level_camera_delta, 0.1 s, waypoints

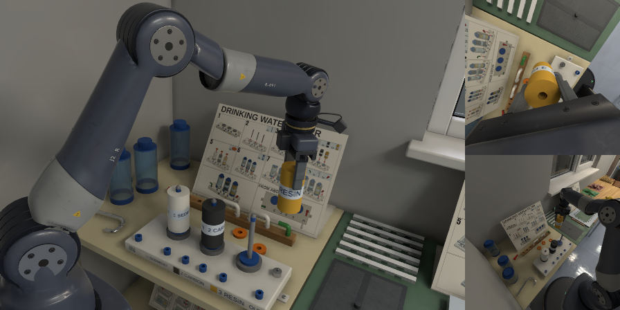R 164 440 768, 0 100 0, 18 0 -98, 54. Base. Camera 686, 3 45 89, 100 -6 0

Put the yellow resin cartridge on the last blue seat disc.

R425470455499500500491 B500501500
